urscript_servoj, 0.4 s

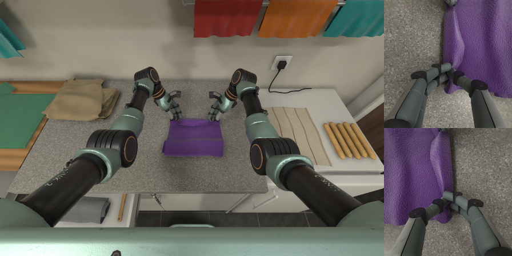R joints 43 -5 49 22 -95 8, 613 -93 183, -8 43 -90, 99 -4 -11, 0, tips 0 -5 145, 12 -1 144, -12 9 147. L joints 47 -7 41 22 -92 4, 618 67 184, -10 -44 -89, -99 4 10, 0, tips 0 7 146, 12 -3 146, -12 -6 147. Torso joints 840. Base. Head 0 56. Camera 128 0 829, 55 0 -83, 0 -100 0
servoj([0.7517, -0.0814, 0.8518, 0.3856, -1.6536, 0.1420]) # right
rq_move(255) # right
set_thumb([0.000, -0.005, 0.145]) # right
set_index([0.012, -0.001, 0.144]) # right
set_middle([-0.012, 0.009, 0.147]) # right
servoj([0.8227, -0.1184, 0.7172, 0.3810, -1.6068, 0.0709]) # left
rq_move(255) # left
set_thumb([0.000, 0.007, 0.146]) # left
set_index([0.012, -0.003, 0.146]) # left
set_middle([-0.012, -0.006, 0.147]) # left
set_torso([0.840])
set_base([0.000, 0.000, 0.0000])
set_head([-0.0003, 0.9798])

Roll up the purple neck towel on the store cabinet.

servoj([0.5953, -0.0846, 1.2118, 0.3974, -1.7258, 0.1365]) # right
set_thumb([0.000, 0.013, 0.135]) # right
set_index([0.012, -0.010, 0.140]) # right
set_middle([-0.012, -0.006, 0.140]) # right
servoj([0.6370, -0.1313, 1.1357, 0.3721, -1.7055, 0.0964]) # left
set_thumb([0.000, -0.013, 0.135]) # left
set_index([0.012, 0.010, 0.139]) # left
set_middle([-0.012, 0.010, 0.139]) # left
